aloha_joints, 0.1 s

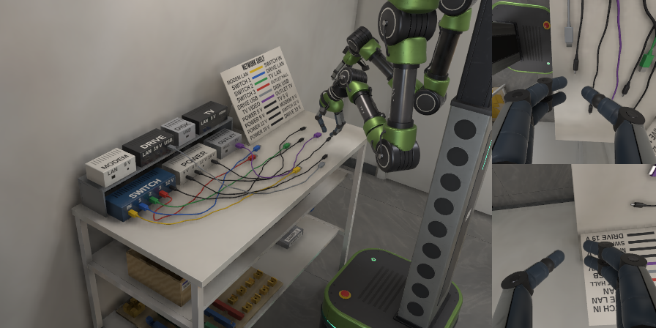R joints -3 -4 128 -42 -97 -94, 497 -278 970, 44 0 -90, -1 100 0, 25, tips 0 -21 146, 12 20 146, -12 21 147. L joints -37 -18 132 -20 -79 -144, 350 54 900, 0 -8 -100, 100 0 0, 19, tips 0 19 145, 12 -17 146, -12 -17 146. Torso joints 642. Base. Camera -401 1611 1764, 50 -70 -51, -80 -60 3
[-0.643, -0.311, 2.309, -0.349, -1.385, -2.515, 0.15, 0.000, 0.019, 0.145, 0.012, -0.017, 0.146, -0.012, -0.017, 0.146, -0.046, -0.065, 2.239, -0.726, -1.700, -1.639, 0.20, 0.000, -0.021, 0.146, 0.012, 0.020, 0.146, -0.012, 0.021, 0.147, 0.642, 0.000, 0.000, 0.000]

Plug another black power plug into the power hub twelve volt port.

[-0.578, -0.357, 2.209, -0.329, -1.231, -2.517, 0.15, 0.000, 0.019, 0.145, 0.012, -0.018, 0.146, -0.012, -0.018, 0.146, -0.046, -0.065, 2.239, -0.727, -1.700, -1.639, 0.20, 0.000, -0.021, 0.146, 0.012, 0.021, 0.147, -0.012, 0.020, 0.147, 0.642, 0.000, 0.000, 0.000]
